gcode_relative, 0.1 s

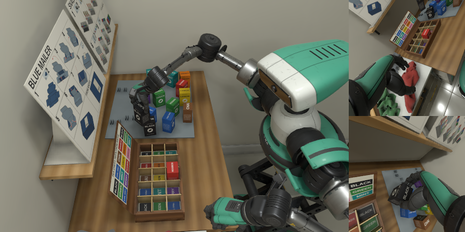R 580 -261 223, 1 -1 -100, 56 -83 1, 49, tips 15 14 125, 24 78 125, 7 78 125, -10 43 56, -22 42 51. L 376 297 243, 0 0 -100, -77 64 0, 60, tips 15 -9 125, 24 -84 126, 6 -84 125, -10 -40 66, -21 -39 59. Base. Camera 571 683 1026, -10 -73 -68, -99 14 -1

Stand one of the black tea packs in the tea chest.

T1 G91 G1 X1.2 Y15.1 Z-9.5 A0.0 B0.0 C-6.4 S34.4
T2 G91 G1 X0.0 Y0.0 Z0.0 A0.0 B0.0 C0.0 S60.0
